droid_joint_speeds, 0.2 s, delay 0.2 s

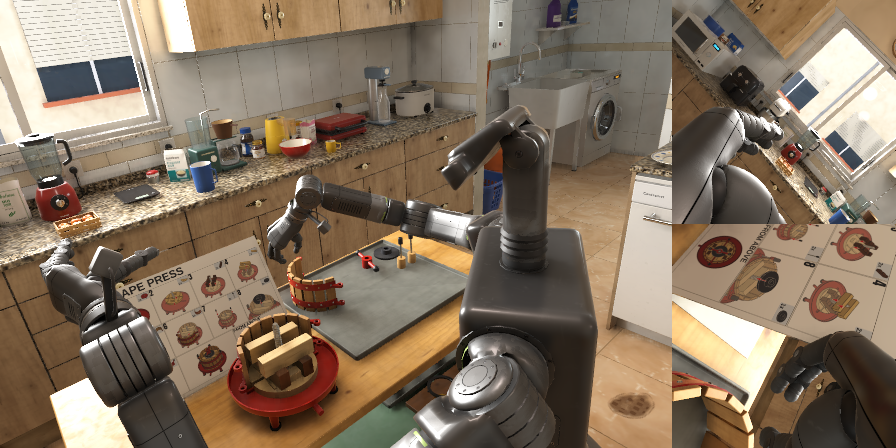R joints 75 44 -52 77 59 -80 -37, 623 -353 1013, 20 -49 -85, 65 71 -26, 30, tips 15 24 124, 23 69 125, 6 69 125, -10 40 66, -21 39 60. L joints 59 41 -1 102 73 -59 77, 543 262 1353, 36 -93 2, -92 -36 -16, 96, tips 15 12 123, 21 -106 124, 4 -106 125, -13 -107 122, -28 -104 102. Torso joints 292. Base. Camera 13 671 1622, 37 -83 -41, -93 -36 -10

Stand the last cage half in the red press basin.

[-0.21, 0.00, -0.02, -0.03, -0.07, 0.22, 0.00, 0.69, 0.000, 0.000, 0.000, 0.000, 0.000, 0.000, 0.000, 0.000, 0.000, 0.000, 0.000, 0.000, 0.000, 0.000, 0.000, 0.00, 0.00, 0.00, 0.00, 0.00, 0.00, 0.00, 0.00, 0.000, 0.000, 0.000, 0.000, 0.000, 0.000, 0.000, 0.000, 0.000, 0.000, 0.000, 0.000, 0.000, 0.000, 0.000, 0.000, 0.000, 0.000, 0.00]
